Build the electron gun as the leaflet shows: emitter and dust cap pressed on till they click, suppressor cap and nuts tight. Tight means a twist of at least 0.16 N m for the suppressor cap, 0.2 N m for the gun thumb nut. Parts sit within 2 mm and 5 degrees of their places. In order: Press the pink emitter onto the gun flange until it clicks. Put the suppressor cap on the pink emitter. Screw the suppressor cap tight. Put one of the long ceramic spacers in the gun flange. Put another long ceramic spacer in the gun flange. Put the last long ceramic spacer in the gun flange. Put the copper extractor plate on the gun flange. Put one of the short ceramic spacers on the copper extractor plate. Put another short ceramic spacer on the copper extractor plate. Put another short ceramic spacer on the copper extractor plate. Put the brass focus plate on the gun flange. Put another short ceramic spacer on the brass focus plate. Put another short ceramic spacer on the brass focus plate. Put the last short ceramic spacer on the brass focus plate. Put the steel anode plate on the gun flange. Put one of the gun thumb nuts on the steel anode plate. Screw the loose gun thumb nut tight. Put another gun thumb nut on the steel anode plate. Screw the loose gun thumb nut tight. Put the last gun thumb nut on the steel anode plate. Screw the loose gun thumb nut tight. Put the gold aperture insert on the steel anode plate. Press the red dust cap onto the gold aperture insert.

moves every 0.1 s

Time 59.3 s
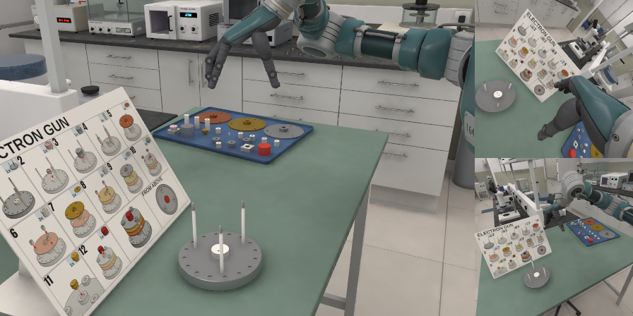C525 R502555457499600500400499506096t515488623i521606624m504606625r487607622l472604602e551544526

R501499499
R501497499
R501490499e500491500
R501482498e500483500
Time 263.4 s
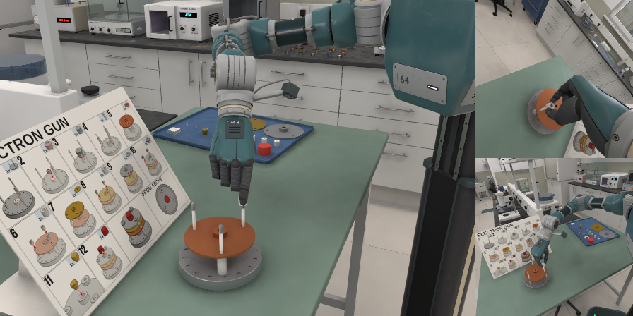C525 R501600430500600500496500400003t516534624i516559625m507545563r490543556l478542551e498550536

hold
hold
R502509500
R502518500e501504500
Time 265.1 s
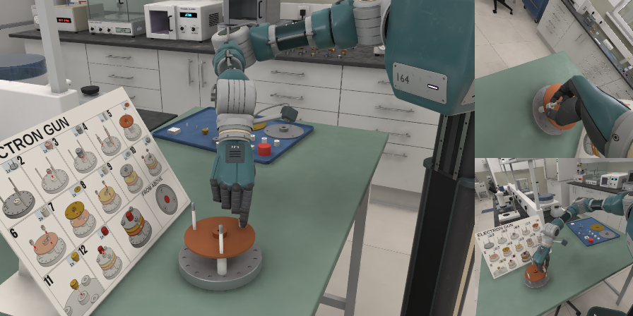C525 R501611430500600500496500400006t516533624i516561626m507545563r490543556l478542551e499554536

Rt500497500i500502500
Rt500495500i500504500m500500502r500499501l500499501
Rm500501505r500498504
Rt499497500i499503500m500499507r500499503l501498505
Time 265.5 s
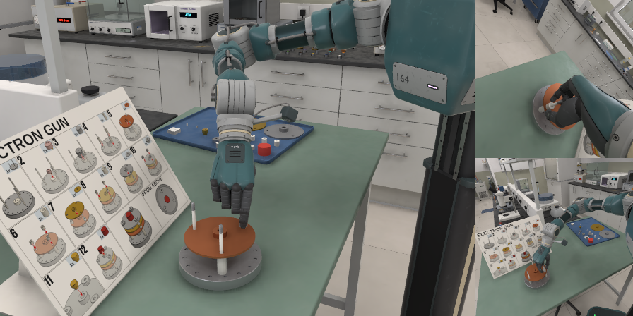C525 R501611430500600500496500400012t516528624i516565626m507545564r490542557l478541552e499554536

R502497499t499500500i499501500m500499506r500498504l500500504
R502485499m500500506r500498503l500500503
R502471500m499500507r500499503l500500502
R502460504m499500505
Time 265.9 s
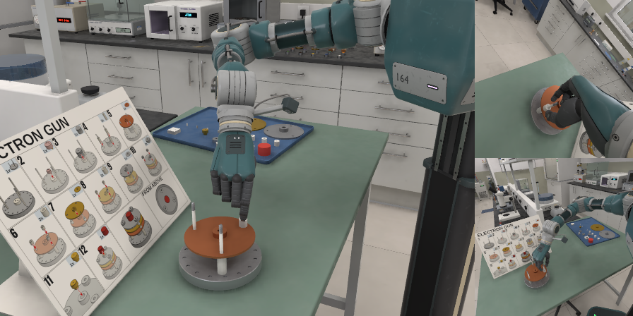C525 R501605430500600500496500400012t515528624i515566626m506544572r490539562l478540556e499552536

R502456512m500499502r500500502l500500502
R502469529500497500500r500500502l500500502
R504487546500494500500r500500502
R505497554501494500500r500500502l501500501
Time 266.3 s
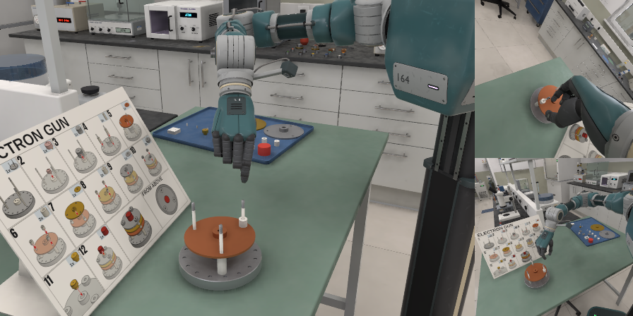C525 R502592442500600499500499400012t515528624i515566626m506544574r490540564l478540558e502545548

R505499554501494500500e528491551
R505500553501494500500l501499501e532489549
R505501554500494500500r500501501
R505501554500494500500
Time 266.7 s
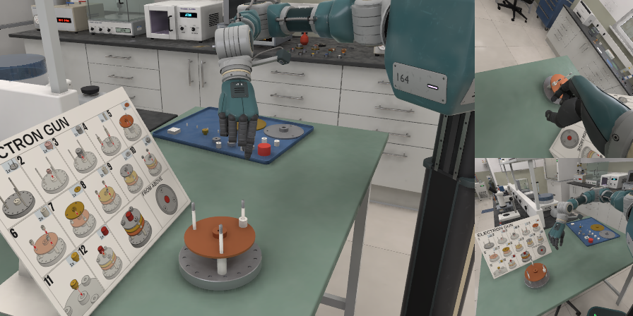C525 R504592466500600499509499400012t515528624i515566626m506543574r490540566l479539559e517541570

R504500554501494500500
R504500554501494500500
R504500554501494500500
R505500555501494500500
